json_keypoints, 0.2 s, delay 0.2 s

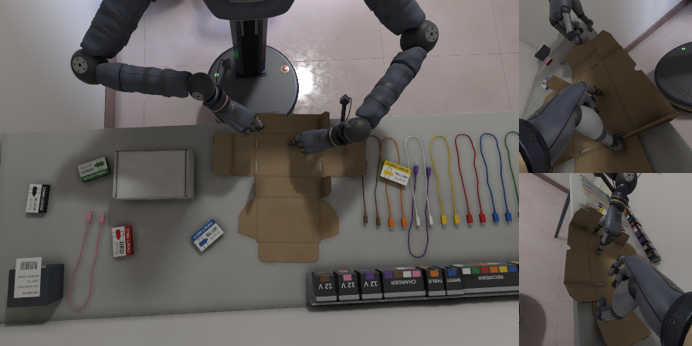R 421 -44 872, 7 10 -99, 56 82 12, 30, tips 16 16 107, 16 78 108, 6 43 75, -10 40 66, -21 39 59. L 489 160 813, 0 1 -100, 6 100 1, 73, tips 14 12 123, 16 -108 123, 7 -43 74, -10 -40 66, -21 -39 59. Base. Camera 712 -41 1778, -14 2 -99, 9 100 1
{"right": {"points": [412.7, -56.8, 990.6, 406.8, -64.8, 868.5, 434.5, -23.8, 874.6], "thumb": [15.7, 16.0, 106.9], "index": [15.8, 78.2, 107.6], "middle": [6.2, 43.4, 74.6], "ring": [-10.0, 40.2, 66.4], "little": [-21.4, 39.0, 59.5]}, "left": {"points": [488.6, 158.4, 932.6, 491.2, 206.1, 813.2, 486.1, 113.6, 812.1], "thumb": [13.7, 11.9, 123.0], "index": [15.6, -108.3, 122.7], "middle": [6.6, -43.3, 74.5], "ring": [-9.8, -40.1, 66.0], "little": [-21.4, -39.2, 59.4]}, "base": [0.0, 0.0, 0.000]}

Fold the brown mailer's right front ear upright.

{"right": {"points": [413.5, -56.4, 990.5, 407.6, -64.3, 868.3, 435.1, -23.6, 874.4], "thumb": [15.8, 15.9, 106.8], "index": [15.7, 78.4, 107.7], "middle": [6.3, 43.5, 74.2], "ring": [-10.3, 40.3, 66.5], "little": [-21.5, 38.6, 59.3]}, "left": {"points": [488.8, 171.0, 928.5, 490.0, 218.2, 809.2, 487.0, 127.6, 807.8], "thumb": [16.7, 13.0, 123.0], "index": [14.7, -100.3, 125.1], "ring": [-10.0, -40.0, 65.6], "little": [-20.7, -38.6, 58.8]}}
